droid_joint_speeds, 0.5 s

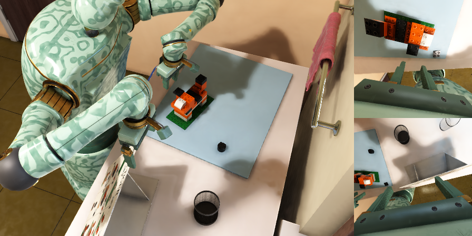R joints 159 55 -107 111 -101 130 -171, 442 -266 1052, 0 0 -100, 0 -100 0, 110. L joints 110 35 -85 137 141 -116 -57, 350 121 850, -12 4 -99, -29 -96 -1, 40. Torso joints 154. Base. Camera 734 -678 1868, -24 53 -82, 92 38 -2

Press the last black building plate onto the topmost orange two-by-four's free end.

[0.01, 0.00, 0.00, 0.01, 0.00, 0.00, 0.00, 0.00, 0.01, 0.00, 0.00, 0.01, 0.00, 0.00, 0.01, 0.64, 0.000, -0.044, 0.000, -0.003]
